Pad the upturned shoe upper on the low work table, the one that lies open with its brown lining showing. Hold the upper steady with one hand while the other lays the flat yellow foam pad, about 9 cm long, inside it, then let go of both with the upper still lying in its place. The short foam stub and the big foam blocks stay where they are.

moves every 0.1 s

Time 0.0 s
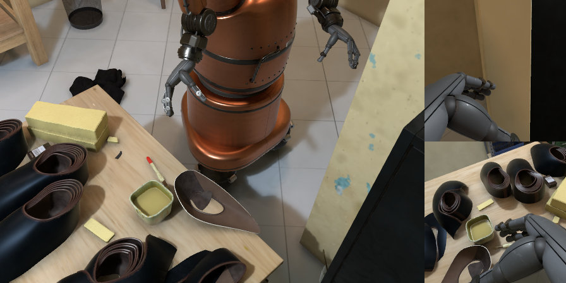C549 R490695444536557426411543489081t513490603i518589604m503590605r489590602e479587496 L597703500470562428422528556081t513510603i518411604m503411605r489410602e617613548

hold
R500503500 L500503500
R500510500e500510499 L500510500e500510500
R500517500e500518501 L500517500e500517501
R500521500e500521502 L500521501e500521501
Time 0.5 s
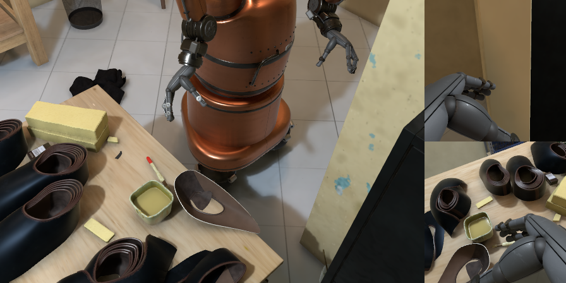C549 R490701444536557426411544489081t513490603i518589604m503590605r489590602e479592495 L597708500470563428422528556081t513510603i518411604m503411605r489410602e617617548

R500518500e501519503 L500518501e499519501
R499512500e501513502 L500513500e499513501
hold
hold
hold
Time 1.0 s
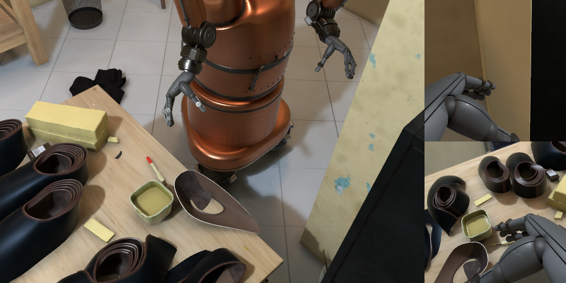C549 R490705444536557426411543489081t513490603i518589604m503590605r489590602e479597496 L597712500470562428422528556081t513510603i518411604m503411605r489410602e617623548

hold
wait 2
Ri499500500m500489500r500496501
Ri497500500m500467492r500476499
Ri496500500m501452473r501449481
Ri496500500m502459461r502449459
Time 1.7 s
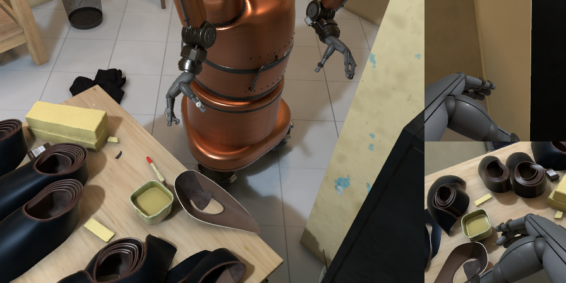C549 R490705444536557426411543489072t513490603i515589604m503559598r489565601e479597496 L597713500470562428422528556081t513510603i518411604m503411605r489410602e617623548

Rm502478465r503469458
Rr502491470
hold
Rr500500495
Rm500500499
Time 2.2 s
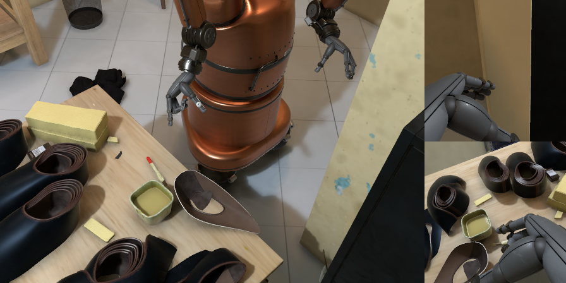C549 R490705444536557426411543489060t513489603i513588604m505537563r492534556e479597496 L597713500470562428422528556081t513510603i518411604m503411605r489410602e617623548

Li499500500m500511500r500504501
Li497500500m500533492r500523499
Li496500500m501548473r501551481
Li496500500m502541461r502551460
Lm502522465r503533455
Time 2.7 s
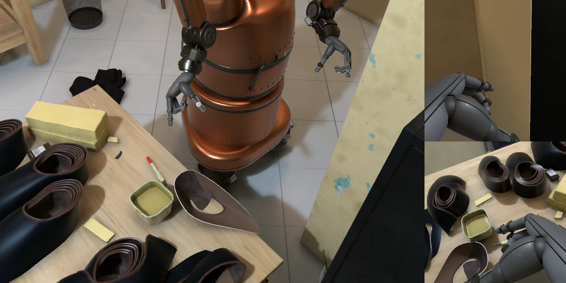C549 R490705444536557426411543489060t513489603i513588604m505537563r492534556e479597496 L597713500470562428422528556062t513510603i514411604m505461575r491463577e617623548

hold
Lr500501488
Lr500499496
R497501497501498501500t500509501i500490501 L494500497500501499500t500491501i500510501m500500499
R489503489502495504500t500512501i500488501 L481500488500505496500t500488501i500512501
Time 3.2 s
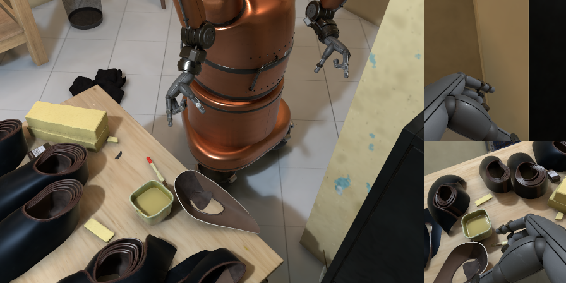C549 R489705443537558428410542488054t513493604i513583606m505537563r492534556e479597496 L595713499470563428423529557054t513506604i513417606m505463563r492466555e617623548

R481506480504491508500t500514501i500487501 L468501479501508494500t500486501i500513501
R476508475506489510500t500512500i500489500 L460502474501510492500t500488500i500511500
R474508473506488510500t500503500i500498500 L457502472501510491500t500488500i500511500
R474508473506488510500t500513500i500487499m500500498r500500498 L457502472501510491500t500487500i500510500
R474509473506488510500t500502500i500500499m500499500r500500499 L456503472501511492500t500496500i500501500e464500482
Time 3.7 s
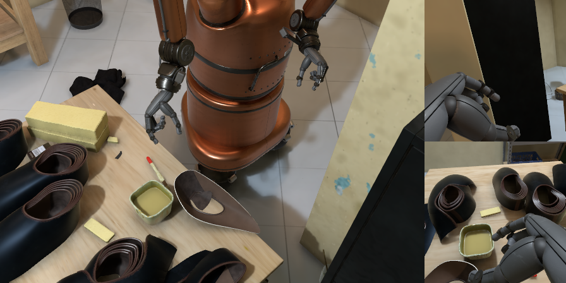C549 R476710429539572442408528472031t513509605i513567605m505537562r492534555e476601493 L573714485467569435440538571026t513488605i513435606m505463562r492466555e603624538

R474509472506487510500t501514499i501488499m500500499r500500499 L455504471501511492500t501487498i501511498m500500498r500500499e464500484
R474509472505487511500t500499500i500503500m500500501r500500501 L456503471501511491500t500498500i500503500m499500500r500501500
R474509473505488511500 L456504473501511491500t500498500m500500501
R475509473506488510500 L456505473501511491500m500500501r500500501
R475510473506488510500 L456506472501511491500
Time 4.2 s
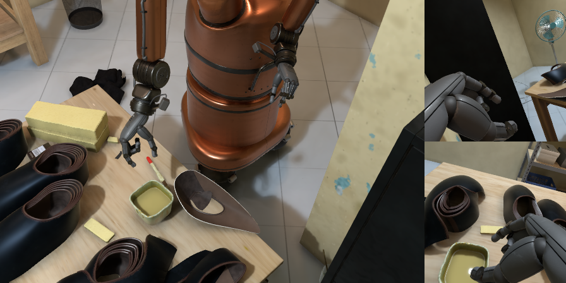C549 R462716415536584460413515453030t513510605i513568605m505537562r492534556e475608487 L549717470466576444463544582021t513484604i513438606m505463563r492466556e585625530

R476510473506488511500 L456506472501511492500
R476511473505488511500 L457506473501510492500
R476512473505488510500 L456507473501511491500
R475513474506488510500 L456508473501511491500
R476513474506487511500 L456509472501511491500
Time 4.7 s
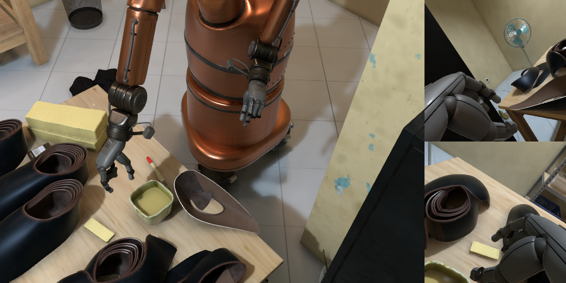C549 R449723401526594476424505435030t513510605i513569605m505537562r492534556e475621478 L525721456468582452487546588021t513484604i513438606m505463562r492466556e568630527

R477514474505487511500 L457510473501511491500
R478517475505488510500 L457512473501511492500
R479520476505488510500 L459515473501510492500
R483521479505489510500 L463517474501510492500
R488521485504490509500 L470518478501509493500
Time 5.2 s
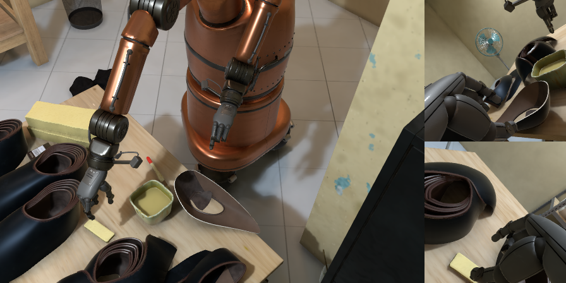C549 R439733390513599489438500421030t513510605i513569605m505537562r492534556e472642472 L505729443472587459510545589021t513484604i513438606m505463562r492466556e551644525

R493517491503493506500 L481516485500506495500
R497509496501497503500 L491509493499503497500
R499501499500499501500
hold
hold
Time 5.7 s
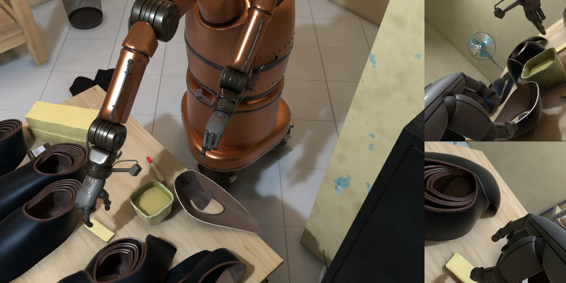C549 R437737387508599493444498417030t513510605i513569605m505537562r492534556e471650471 L500733439474588461517544588021t513484604i513438606m505463562r492466556e547651525

hold
R500515500 L495511495
R500531500 L490522491
R500540500 L489527490
R501537500 L491523490
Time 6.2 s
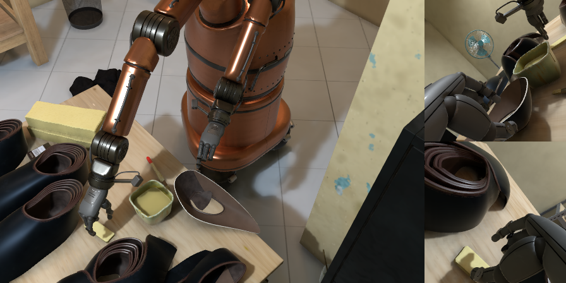C549 R437750387508599493444499417030t513510605i513569605m505537562r492534556e471660471 L496742435474588461517544588021t513484604i513438606m505463562r492466556e544663526

R501530500 L493519493
R500523500 L494515494
R500517500 L496511495
R501511500 L497507497
R501505500 L499503499
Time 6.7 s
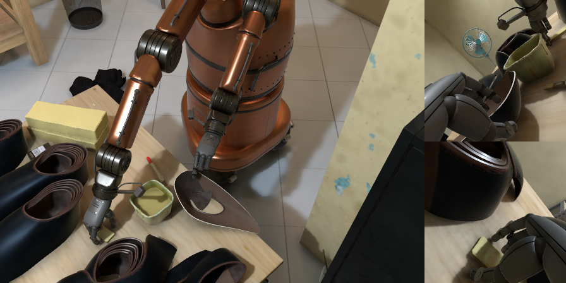C549 R437759387508599493444498417031t512509605i513569605m505537562r492534556e472675473 L494749432474588461517544588021t513484604i513438606m505463562r492466556e541678530

L499501500
hold
Rt500501500 L500500500
Rt500506500i500494500 Lt500495500i500506500
Rt500502500i500498500
R500501501t500507500i500494500m500500499r500500499 Lt500495500i500506500
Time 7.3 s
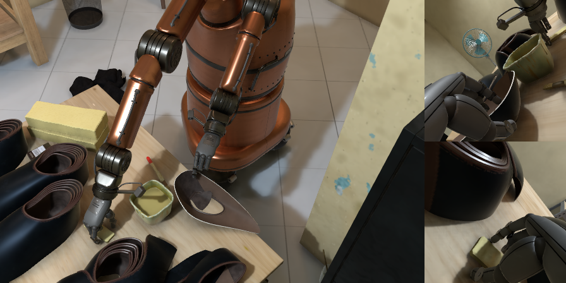C549 R437760387508599493444499417028t512510605i513565605m505537562r492534556e472676473 L494749432474588461517544588016t513481604i513441606m505463562r492466556e541680530

Rt501512499i501491499m500500497r500500497 Lt500496500i500507500
Rt501514498i501489498 Lt500496500i500506500
Rt501513498i501490498m500500497 Lt499496500i500507500
Rt500511498i500492499m500500497r500500498 Lt500496500i501507500
Ri500494499r500500498 Lt500496500i501507500
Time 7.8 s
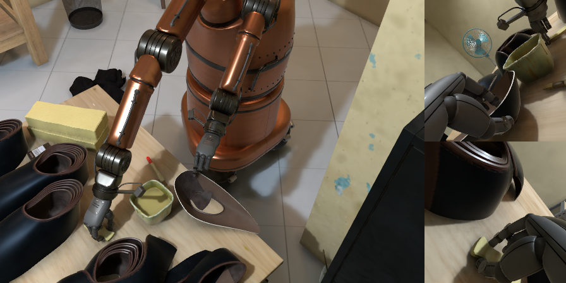C549 R437760387508599493444498417010t513523603i514554604m505537559r492534553e472675473 L494749432474588461517544588006t513475605i513450606m505463562r492466556e541680530

R500499500t500507499i500494499m500500497r500500498 Lt500496500i501507499
R500494500t500506499i500494499r500500498 Lt500495500i501507499
R500488500m500500497r500500498 Lt500495500i501507498
R502480500t500504500i500497500r500500498 Lt500495500
R503475500t500502500i500498500r500501498 Lt500494500
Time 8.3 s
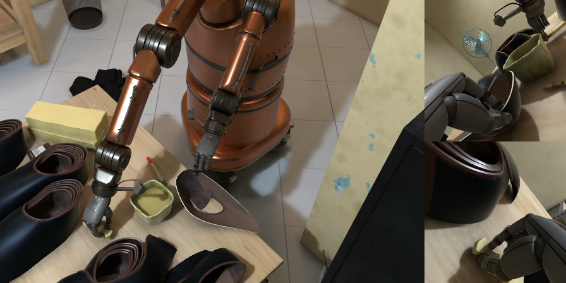C549 R437755387508599493444498417003t513528603i513551604m506537554r492534549e472669472 L494749432474588461517544588000t513471605i514457605m505463562r492466556e541679530

R504475501t500500501i500500501r500501499 Lt500494500
R505479502m500500501r500501500 Lt500495499i500501499
R504487502m500500503r500500502 Lt500493498i501507498m500500499r500500499
R502495501m500500504r500500503 Lt501489496i502512496m500500497r500500497
Rt500501500m500500504r500499503 Lt501486495i502516494
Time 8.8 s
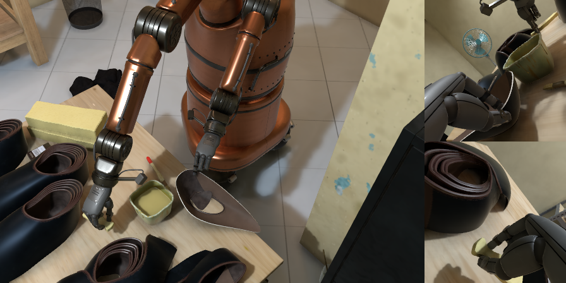C549 R439747388508599493444498417005t513526604i513553605m506537556r492535550e472657470 L494749432474588461517544588000t513469605i514456606m505463561r492466555e541679530

Rr500499503 Li502515494m500500497
Ri500499500m500500502 Lm500500497r500500498
Rm500500502r500500502 Lr500500498
Lm500500497r500500498
Lr500500498
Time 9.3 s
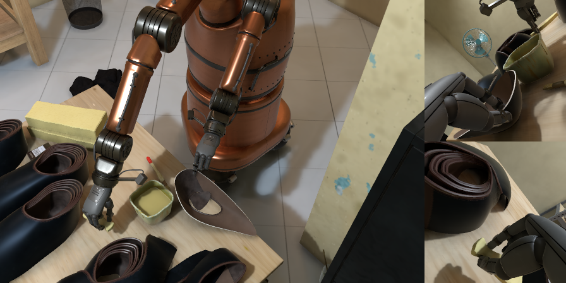C549 R439747388508599493444498417006t513526605i513553606m506536560r492534553e473657470 L494749432474588461517544588000t513469605i516457606m505463557r492466551e541679530

Rm500500501 Lm500500497r500500498
Rt500501500r500500501 Lr500500498
Lm500500498r500499498
Lm500499498r500499498
hold
Lr500499499
Lr500499499
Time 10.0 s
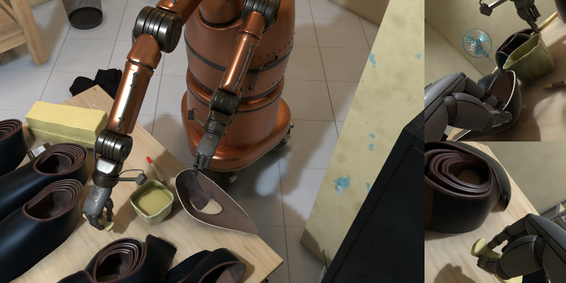C549 R439747388508599493444498417006t513526605i513553606m506536561r492534555e473657470 L494749432474588461517544588000t513469605i516457606m505462553r492465548e541679530

R506495499
R519485497
R533478496500499500500
R542477496
R547483497
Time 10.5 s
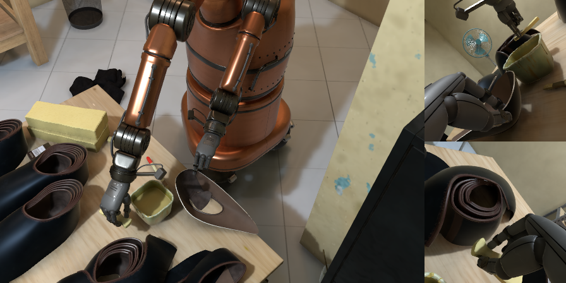C549 R454739386508599493445498417006t513526605i513553606m506536561r492534555e482647468 L494749432474588461517544588000t513469605i516457606m505462553r492464547e541679530

R550488499500499500500
R551493503
R551496507
R550499512
R549501516500499500500
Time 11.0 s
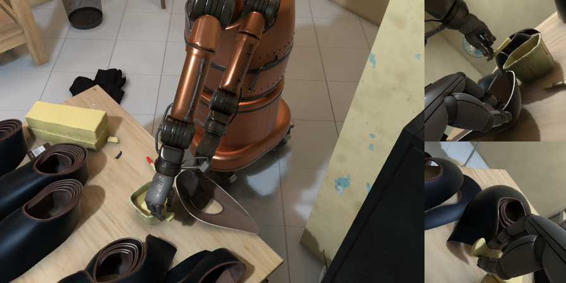C549 R481736390508599493446498416006t513526605i513553606m506536561r492534555e505637466 L494749432474588461517544588000t513469605i516457606m505462553r492464547e541679530

R548504520
R546508522500499500500
R544512523
R542517524
R538523522500499500500
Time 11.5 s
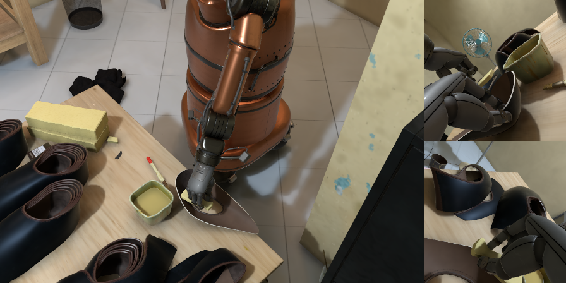C549 R503742401508599493447498415006t513526605i513553606m506536561r492534555e527636470 L494749432474588461517544588000t513469605i516457606m505462553r492464547e541679530

R531529518
R522532513
R513529508
R506522504
R502516501
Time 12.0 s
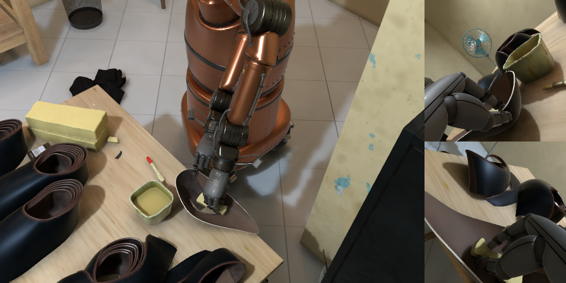C549 R513757407508599493447498415006t513526605i513553606m506536561r492534555e537647472 L494749432474588461517544588000t513469605i516457606m505462553r492464547e541679530

R501511501
hold
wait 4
Rm500500501
Rt500499500i500501500
Rt500494500i500506500r500500501
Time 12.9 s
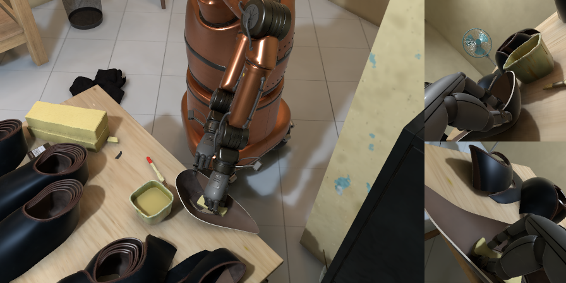C549 R513759408508599493447498415007t513526605i513553606m506536561r492534555e537650472 L494749432474588461517544588000t513469605i516457606m505462553r492464547e541679530

Rt500491500i500509500
Rt500491500i500509500m499500501
hold
hold
hold
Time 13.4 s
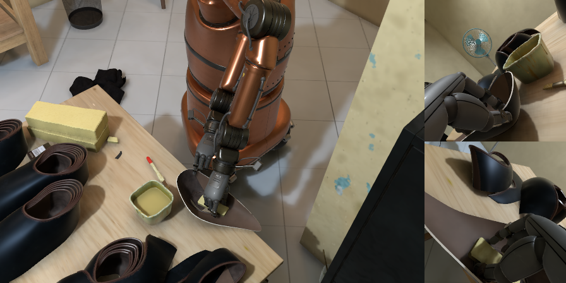C549 R513759408508599493447498415021t512516605i513563606m505536562r492534555e537650472 L494749432474588461517544588000t513469605i516457606m505462553r492464547e541679530

hold
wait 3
R499491499500500501500t500489499i499509499 Lt500488496i500511496
R498480498499500501500t501486499i500510500 Lt499500499i498497500m500501504r500501503
R496469497498500501500t501490500 Lt499516499i497478501m500500506r500502507
R494461496497500502500t500496500 L500499500t500523499i498475501m500501508r500501506
